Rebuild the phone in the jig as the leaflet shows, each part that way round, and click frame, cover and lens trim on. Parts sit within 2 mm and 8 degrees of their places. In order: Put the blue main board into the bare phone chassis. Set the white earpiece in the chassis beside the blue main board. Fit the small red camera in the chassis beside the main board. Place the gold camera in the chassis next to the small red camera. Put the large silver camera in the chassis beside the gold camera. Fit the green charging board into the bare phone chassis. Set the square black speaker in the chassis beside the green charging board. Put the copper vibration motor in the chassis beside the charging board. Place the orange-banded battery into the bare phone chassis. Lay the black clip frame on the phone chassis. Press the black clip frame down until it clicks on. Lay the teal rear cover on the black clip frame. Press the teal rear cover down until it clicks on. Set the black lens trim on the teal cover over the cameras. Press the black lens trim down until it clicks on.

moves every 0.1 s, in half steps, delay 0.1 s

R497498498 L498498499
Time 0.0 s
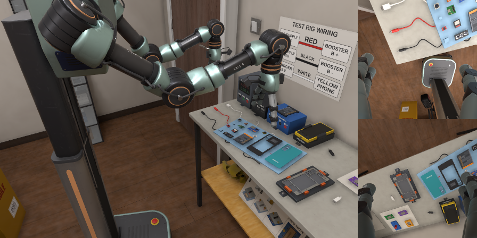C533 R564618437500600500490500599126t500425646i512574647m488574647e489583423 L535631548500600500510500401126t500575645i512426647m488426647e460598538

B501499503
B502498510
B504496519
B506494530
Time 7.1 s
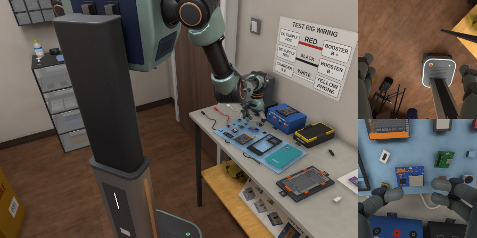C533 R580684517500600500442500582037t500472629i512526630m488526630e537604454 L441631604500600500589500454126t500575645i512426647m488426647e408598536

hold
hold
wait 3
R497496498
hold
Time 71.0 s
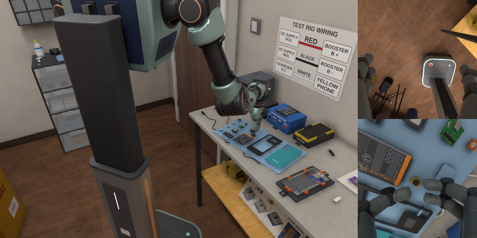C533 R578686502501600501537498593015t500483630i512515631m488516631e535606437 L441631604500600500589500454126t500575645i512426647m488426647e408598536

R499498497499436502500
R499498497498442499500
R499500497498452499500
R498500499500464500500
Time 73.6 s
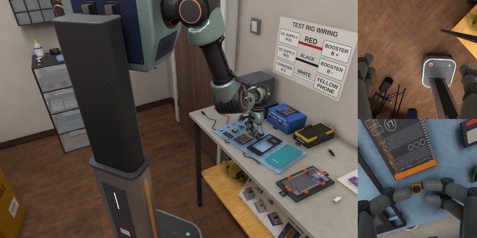C533 R578692502500600500473500596015t500483630i512515631m488516631e535606440 L441632604500600500589500454126t500575645i512426647m488426647e408598536

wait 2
R498498499t500505500i500495500m500495500
hold
Rt500505500i500495500m500495500
Rt500504500i500495500m500495500
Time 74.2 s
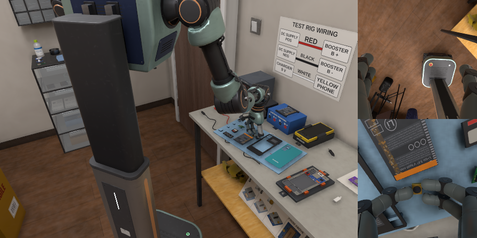C533 R578692502500600500473500596009t500487630i512512631m488513631e535606440 L441632604500600500589500454126t500575645i512426647m488426647e408598536

Rt500500499i500498499m500499499
Rt500502497i500497498m500498498
hold
Rt500505498i500497498m500497499
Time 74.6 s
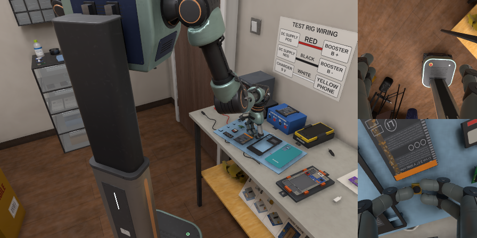C533 R578692502500600500473500596008t500486630i512511631m488511631e535606440 L441632604500600500589500454126t500575645i512426647m488426647e408598536

hold
hold
hold
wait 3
R498496499
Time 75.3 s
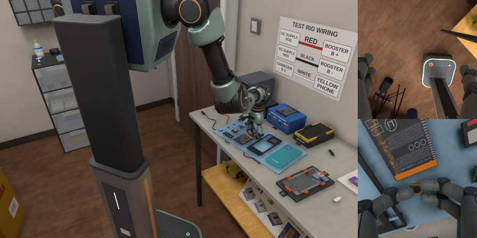C533 R578692502500600500473500596008t500487630i512512631m488512631e535606440 L441631604500600500589500454126t500575645i512426647m488426647e408598536

R498492499
R498486499
R499480497
R499478497
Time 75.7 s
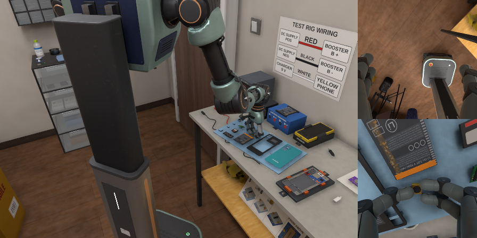C533 R578691502500600500473500596008t500487630i512512631m488512631e535606440 L441632604500600500589500454126t500575645i512426647m488426647e408598536

R499478497
R500484500
hold
R498496499
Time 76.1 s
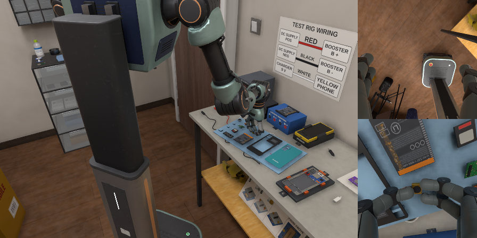C533 R578687502500600500473500596008t500487630i512512631m488512631e535606438 L441631604500600500589500454126t500575645i512426647m488426647e408598536

hold
hold
R504494491500504500500
R511486481500510500500
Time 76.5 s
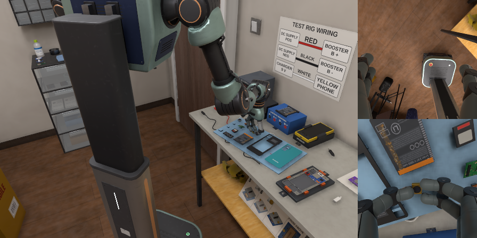C533 R578687502500600500473500596008t500487630i512512631m488512631e535606438 L441632604500600500589500454126t500575645i512426647m488426647e408598536

R519480465500520500500
R526476450500528500500
R536480432500538500500
R541486424500546500500
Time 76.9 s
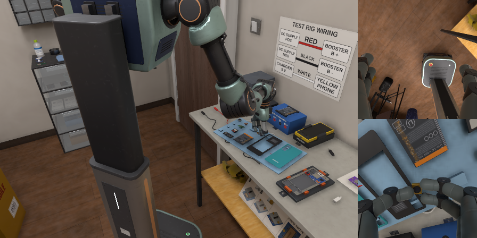C533 R582683494500600500489500599008t500487630i512512631m488512631e539605431 L441632604500600500589500454126t500575645i512426647m488426647e408598536

R548492414500552500500
R550496411500552500500
R552498407500554500500
R551498409500554500500
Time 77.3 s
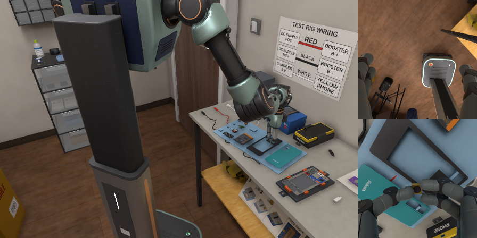C533 R592682476500600500525500597008t500487630i512512631m488512631e547598417 L441631604500600500589500454126t500575645i512426647m488426647e408598536

R551498406500556500500
R551498406500556500500
R550500408500554500500
R550502408500554500500
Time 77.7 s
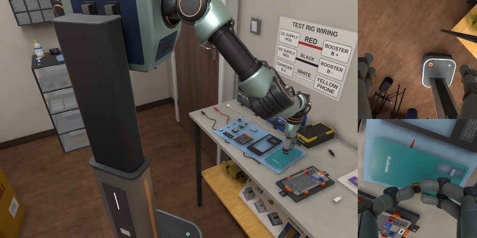C533 R603682458500600500561500580008t500487630i512512631m488512631e555588406 L441631604500600500589500454126t500575645i512426647m488426647e408598536

R548504414501552498500
R542508422501548498500
R533512436500538500500
R526514447500530500500
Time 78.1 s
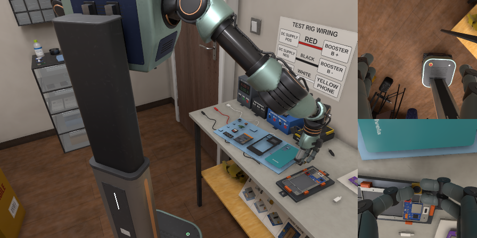C533 R612684441500600500585500553008t500487630i512512631m488512631e559580400 L441631604500600500589500454126t500575645i512426647m488426647e408598536

R519514465500520500500
R510514478498512499500
R503510492
R499506497
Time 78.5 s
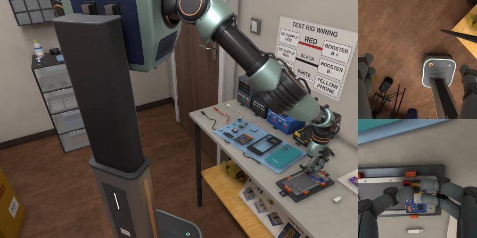C533 R616687434500600500591500542008t500487630i512512631m488512631e560581402 L441631604500600500589500454126t500575645i512426647m488426647e408598536

R497502501501500498500
hold
hold
hold
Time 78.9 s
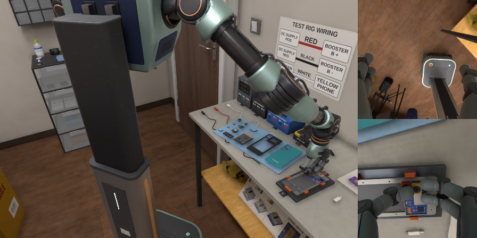C533 R616688434500600500591500541008t500487630i512512631m488512631e559582403 L441631604500600500589500454126t500575645i512426647m488426647e408598536

hold
hold
hold
R497496501
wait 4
R497500498500498500500
R497502498
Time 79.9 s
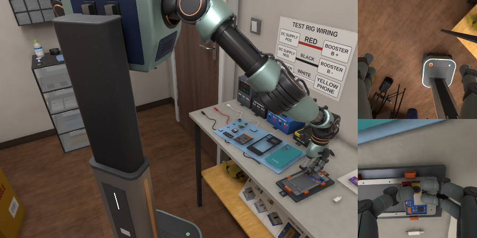C533 R616688434500600500591500542008t500487630i512512631m488512631e559582403 L441631604500600500589500454126t500575645i512426647m488426647e408598536

R497502501
R497500501
R498500499
hold
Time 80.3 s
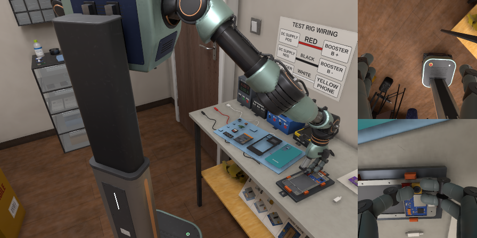C533 R616688434500600500591500542008t500487630i512512631m488512631e559583403 L441631604500600500589500454126t500575645i512426647m488426647e408598536

hold
hold
Rt500502498i500498499m500498499
Rt500500499i500499500m500499500
Rt500498500i500502500m500502500
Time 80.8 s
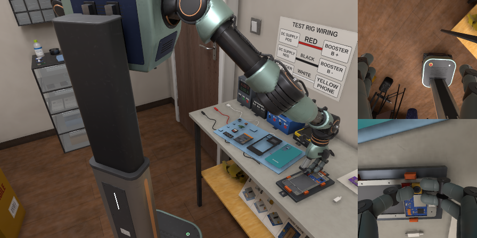C533 R616689434500600500591500542008t500487630i512512631m488512631e559583403 L441631604500600500589500454126t500575645i512426647m488426647e408598536

Rt500497500i500503500m500503500
Rt500496500i500505500m500505500
Rt500498500i500503500m500503500
hold
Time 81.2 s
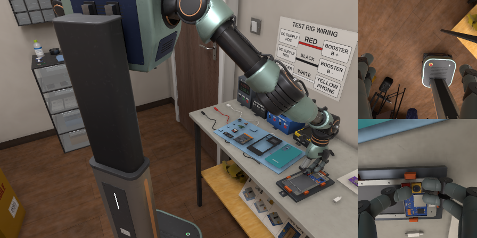C533 R616689434500600500591500542013t500484630i512514631m488514631e559583403 L441631604500600500589500454126t500575645i512426647m488426647e408598536

hold
Ri500500499m500500499
hold
R498496499
R497492498
R497488498
R498482499
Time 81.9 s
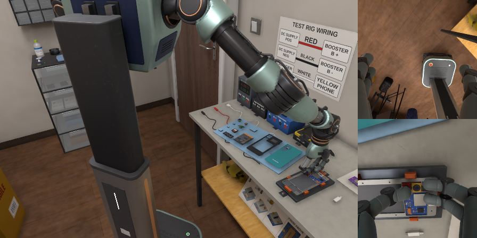C533 R616688434500600500591500542015t500483630i512516630m488516630e559582403 L441631604500600500589500454126t500575645i512426647m488426647e408598536

R497480501
R497482501
R497486501
hold
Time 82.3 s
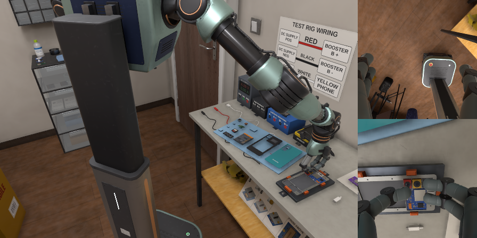C533 R616685434500600500591500542015t500483630i512516630m488516630e560580400 L441631604500600500589500454126t500575645i512426647m488426647e408598536

hold
hold
R493492507500496500500t500493499i500507500m500507500
R487488520500490500500
R480484537500480500500
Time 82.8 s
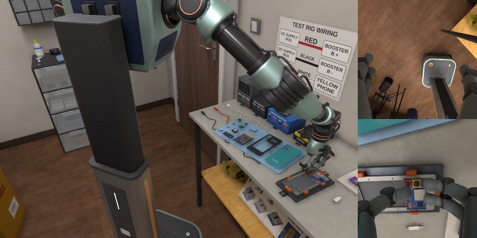C533 R615684435500600500590500543018t500482630i512517630m488517630e560579400 L441631604500600500589500454126t500575645i512426647m488426647e408598536

R469484557500472500500t500498500
R460488574500462500500
R454494587500456500500
R450496599500452500500
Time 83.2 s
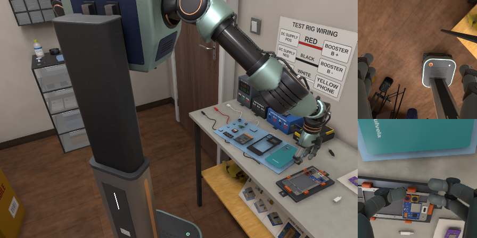C533 R610682445500600500581500559029t500476629i512522630m488522630e559581401 L441631604500600500589500454126t500575645i512426647m488426647e408598536

R448498603500450500500
R446498606500446500500
R447498604500446500500
R447496604500448500500
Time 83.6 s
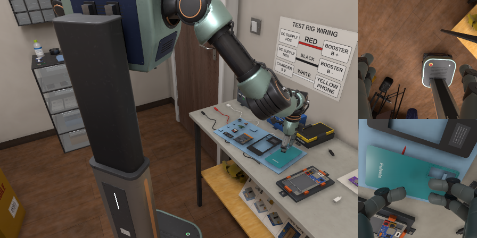C533 R600682467500600500554500584029t500476629i512522630m488522630e553592410 L441631604500600500589500454126t500575645i512426647m488426647e408598536

R445496603500448500500
R443498606500448500500
R446498606500448500500
R445498608500446500500
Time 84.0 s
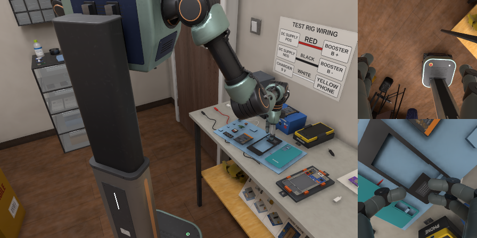C533 R590682488500600500519500598029t500476629i512522630m488522630e545601426 L441631604500600500589500454126t500575645i512426647m488426647e408598536

R447498604501446498500
R445498603501448498500
R447498601500450500500
R450500596500452500500
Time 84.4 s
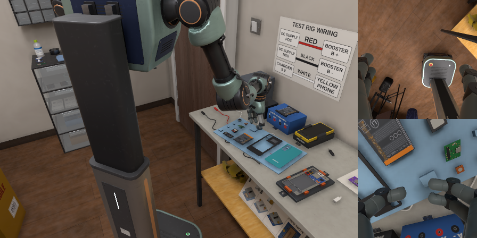C533 R579682511500600500481500598029t500476629i512522630m488522630e536605446 L441632604500600500589500454126t500575645i512426647m488426647e408598536

R455502588500454500500
R464504572500462500500
R472506556501472498500
R480508537501480498500
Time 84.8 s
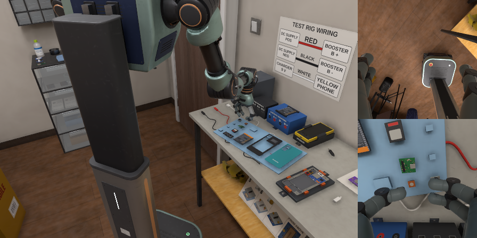C533 R570682530500600499451500587029t500476629i512522630m488522630e531603464 L441632604500600500589500454126t500575645i512426647m488426647e408598536

R487508520500488500500
R493506507
R499504502
hold
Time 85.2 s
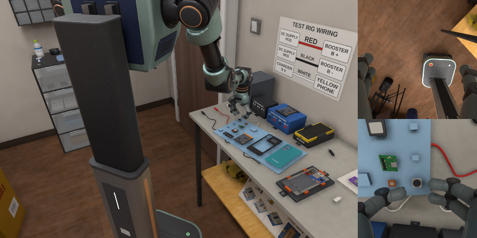C533 R567684536500600499442501582029t500476629i512522630m488522630e530601470 L441632604500600500589500454126t500575645i512426647m488426647e408598536

hold
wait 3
R499498494
hold
hold
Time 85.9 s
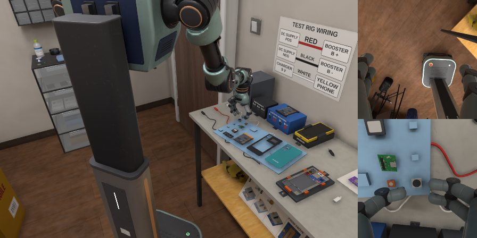C533 R567685536500600500442500582029t500476629i512522630m488522630e530601470 L441632604500600500589500454126t500575645i512426647m488426647e408598536

hold
R500512500t500506500i500496500m500496500
R500524500i500495500m500495500
R498524499t500505500i500495500m500495500
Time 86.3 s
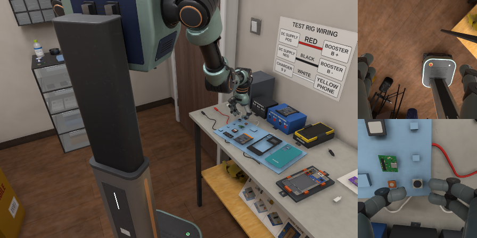C533 R567686535500600500443500582027t500477629i512522630m488522630e530601470 L441631604500600500589500454126t500575645i512426647m488426647e408598536

R498516499t500503500i500495500m500495500
Ri500495500m500495500
R499500497t500502500i500495500m500495500
Rt500503500i500495500m500495500
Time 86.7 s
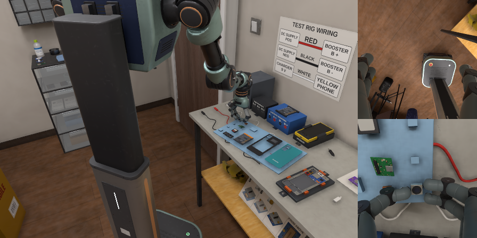C533 R567690536500600499442500582015t500483629i512515630m488515630e531599472 L441632604500600500589500454126t500575645i512426647m488426647e408598536

Rt500504500i500495500m500495500
Rt500504500i500495500m500495500
Rt500501499i500499499m500499499
Rt500503497i500498498m500498498
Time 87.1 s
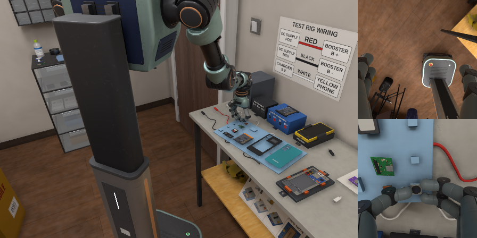C533 R567690536500600500442500582010t500484631i512511632m488511632e531599472 L441632604500600500589500454126t500575645i512426647m488426647e408598536

hold
Rt500505497i500496498m500496498
hold
hold
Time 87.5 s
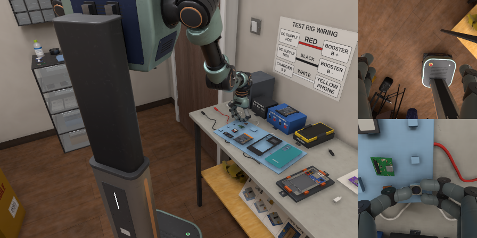C533 R567690536500600499442500582010t500484630i512512631m488512631e531599472 L441632604500600500589500454126t500575645i512426647m488426647e408598536

hold
R499494497
R499488497
R499482497
R498478499
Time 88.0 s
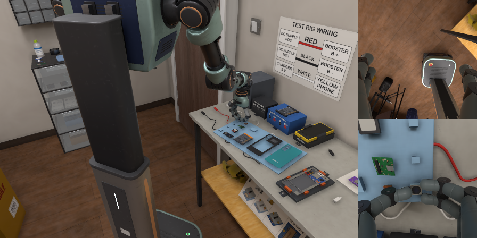C533 R567689536500600500442500582010t500484630i512512631m488512631e531600472 L441632604500600500589500454126t500575645i512426647m488426647e408598536

R498484499
hold
R499498497
hold
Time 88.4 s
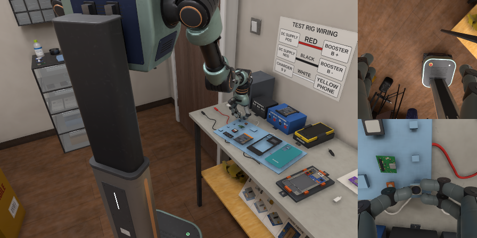C533 R567686536500600499442500582010t500484630i512512631m488512631e530600470 L441632604500600500589500454126t500575645i512426647m488426647e408598536

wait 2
R505492489
R510486478
R521480458
R529476442502502501500
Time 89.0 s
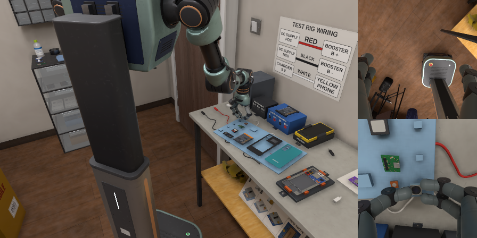C533 R569685534500600500442500582010t500484630i512512631m488512631e530601468 L441632604500600500589500454126t500575645i512426647m488426647e408598536

R540480423500504500500
R546488410500506500500
R551494402
R556498395500504500500
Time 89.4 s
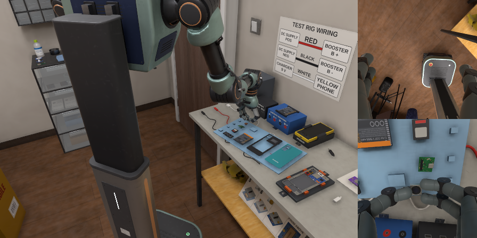C533 R576682520500600500444500583010t500484630i512512631m488512631e534605454 L441631604500600500589500454126t500575645i512426647m488426647e408598536

R555498392500506500500
R554498394500506500500
R555498392500504500500
R555500397500504500500
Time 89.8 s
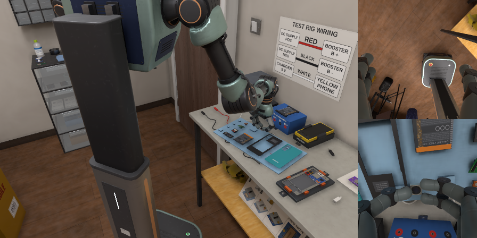C533 R587682498500600500448500585010t500484630i512512631m488512631e542603435 L441632604500600500589500454126t500575645i512426647m488426647e408598536

R553498399500504500500
R555498392500506500500
R555498392500506500500
R555498392
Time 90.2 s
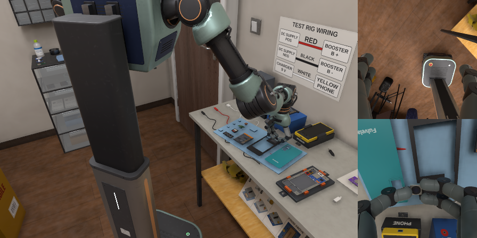C533 R598682477500600500450500587010t500484630i512512631m488512631e551596418 L441631604500600500589500454126t500575645i512426647m488426647e408598536

R555498392500504500500
R553500396500506500500
R550506404
R546510410500504500500
